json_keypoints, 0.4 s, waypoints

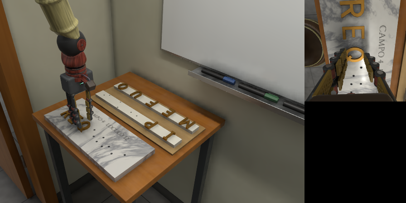R 554 -22 60, -1 0 -100, 96 -27 -1, 39. Camera 16 -576 633, 73 38 -56, 48 -88 2
{"arm": {"points": [554.6, -21.2, 179.9, 525.3, -13.9, 60.1, 582.0, -29.5, 59.7]}}

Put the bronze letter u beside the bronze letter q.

{"arm": {"points": [619.6, -33.3, 206.2, 578.5, -22.7, 86.6, 658.3, -44.8, 85.9]}}
